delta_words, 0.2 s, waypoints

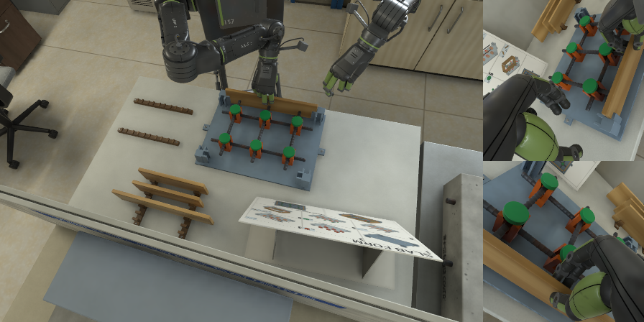R 22 835 651, 1 100 4, -24 5 -97, 7, tips 15 33 125, 24 56 125, 5 55 125, -10 43 56, -22 42 51. L 224 725 597, 0 100 -1, 82 0 57, 49, tips 15 -15 124, 24 -79 125, 6 -78 125, -10 -40 66, -22 -40 60. Base. Camera 916, -8 89 44, 100 9 0

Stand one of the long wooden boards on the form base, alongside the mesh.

R down 3 tipaway 0 close 7t500516495i498494498m500492496r500500500l500500500 L right 0 tipaway 0 open 1t500500500m500500500r500500500l500500500 B500500500
